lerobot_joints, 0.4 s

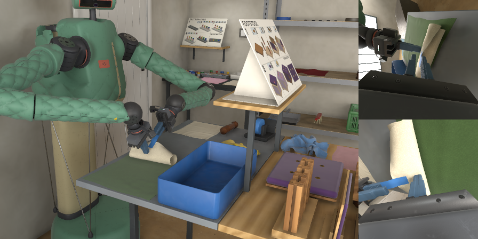R joints 59 75 -77 126 92 -59 45, 567 -296 848, 0 47 -88, 0 -88 -47, 0. L joints 58 28 -81 118 -113 37 -96, 565 -218 891, -1 -87 -50, 0 50 -87, 14. Torso joints 662. Base. Camera 1311 -1423 1385, -44 85 -28, 88 47 2
{"right_j1.pos": 58.7, "right_j2.pos": 74.7, "right_j3.pos": -76.8, "right_j4.pos": 126.1, "right_j5.pos": 92.3, "right_j6.pos": -59.5, "right_j7.pos": 45.3, "right_grip.pos": 0, "left_j1.pos": 58.4, "left_j2.pos": 27.6, "left_j3.pos": -81.2, "left_j4.pos": 118.0, "left_j5.pos": -112.5, "left_j6.pos": 36.8, "left_j7.pos": -96.4, "left_grip.pos": 12, "t1.pos": 662.0, "forward.pos": 0.0, "left.pos": 0.0, "turn_left.pos": 0.0}

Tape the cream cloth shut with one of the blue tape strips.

{"right_j1.pos": 60.3, "right_j2.pos": 74.0, "right_j3.pos": -76.6, "right_j4.pos": 127.3, "right_j5.pos": 89.9, "right_j6.pos": -63.7, "right_j7.pos": 48.5, "right_grip.pos": 0, "left_j1.pos": 58.1, "left_j2.pos": 27.8, "left_j3.pos": -81.4, "left_j4.pos": 117.9, "left_j5.pos": -112.5, "left_j6.pos": 36.6, "left_j7.pos": -96.8, "left_grip.pos": 12, "t1.pos": 662.0, "forward.pos": 0.0, "left.pos": -0.1, "turn_left.pos": 0.0}
